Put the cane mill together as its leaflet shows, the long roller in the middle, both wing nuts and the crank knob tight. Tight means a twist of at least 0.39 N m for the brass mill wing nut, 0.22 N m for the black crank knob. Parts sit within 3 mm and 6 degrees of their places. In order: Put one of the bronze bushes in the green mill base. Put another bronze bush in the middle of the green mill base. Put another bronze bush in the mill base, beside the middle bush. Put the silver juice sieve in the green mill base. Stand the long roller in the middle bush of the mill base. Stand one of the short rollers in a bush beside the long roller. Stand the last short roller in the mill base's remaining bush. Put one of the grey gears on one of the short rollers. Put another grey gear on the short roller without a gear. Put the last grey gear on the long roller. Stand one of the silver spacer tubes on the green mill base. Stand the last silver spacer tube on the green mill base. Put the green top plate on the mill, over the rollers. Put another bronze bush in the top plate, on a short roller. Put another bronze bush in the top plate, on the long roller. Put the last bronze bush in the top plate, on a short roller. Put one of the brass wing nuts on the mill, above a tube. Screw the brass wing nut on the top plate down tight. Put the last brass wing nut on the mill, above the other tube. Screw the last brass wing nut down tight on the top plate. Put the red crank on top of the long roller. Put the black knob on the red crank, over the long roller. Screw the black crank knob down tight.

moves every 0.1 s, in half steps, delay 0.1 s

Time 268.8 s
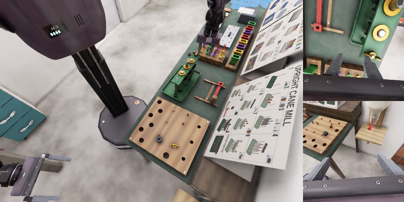C559 R410640258582557495494500400110e308552304 L563652413500600501407500537049e523536454

L458498496498474500500
L464498524500474500500e484488516
L472500544500474500500e480486520
L488500558500472500500
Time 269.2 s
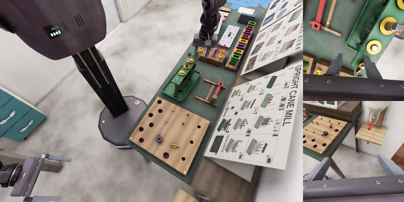C559 R409640258582557495494500400110e308552305 L556653413500600500402500518048e520533457

L506500562500472502500
L522500554502474502500
L532500530500474500500
L536500504500474500500
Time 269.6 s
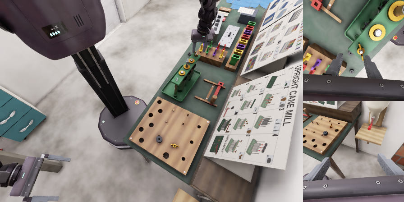C559 R409640258582557495494500400110e308552304 L558653423499600500400499497049e518531459

L534498480500474498500
L524498462500474498500
L506498454500474500500
L490498456498474498500
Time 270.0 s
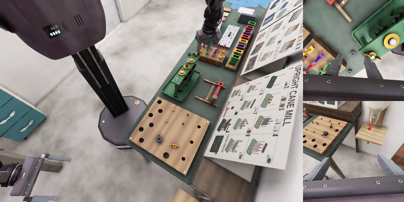C559 R409640258582557495494500400110e308552304 L564653419499600500403499477049e521535456

L470500474500474498500
L458498498500474500500
L452498520500474500500
L456498542500474500500
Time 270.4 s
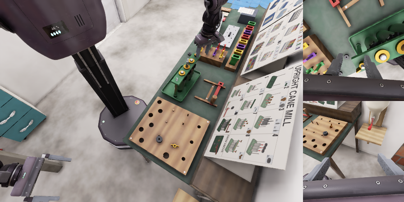C559 R410640258582557495494500400110e308552305 L558653416500600500409500458048e519533458

L470498556500474502500
L488500558500474502500
L510500546500474500500
L526500524500472500500
